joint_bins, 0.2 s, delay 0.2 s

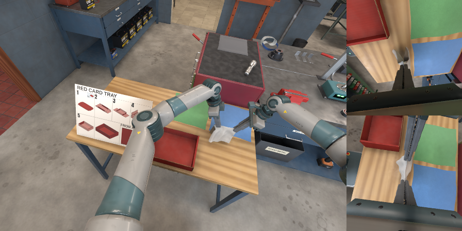R joints 91 18 -103 59 -67 68 -56, 772 -72 943, 1 33 -94, 100 2 2, 3. L joints 78 15 -72 57 90 -80 -50, 769 27 942, 0 -40 -91, 100 1 -1, 2. Torso joints 727. Base. Camera 181 174 1650, 62 12 -78, 29 -95 8

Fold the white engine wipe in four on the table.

131 145 117 176 103 97 158 8 118 145 124 174 109 146 152 3 128 128 128 128
